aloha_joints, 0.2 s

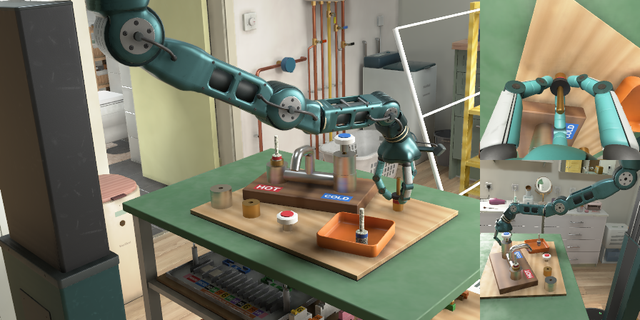R joints 18 53 34 13 -48 160, 678 -170 52, 1 0 -100, -100 5 -1, 27, tips 0 -22 152, 19 11 152, -18 10 152. Torso joints 757. Base. Camera -512 -925 631, 63 70 -32, 73 -68 -6
[0.309, 0.925, 0.586, 0.232, -0.839, 2.786, 0.18, 0.000, -0.022, 0.152, 0.019, 0.011, 0.152, -0.018, 0.010, 0.152, 0.757, 0.000, 0.000, 0.000]

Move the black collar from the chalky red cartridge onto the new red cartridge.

[0.309, 0.925, 0.583, 0.232, -0.837, 2.785, 0.08, 0.000, -0.018, 0.150, 0.013, 0.008, 0.149, -0.012, 0.008, 0.149, 0.757, 0.000, 0.000, 0.000]
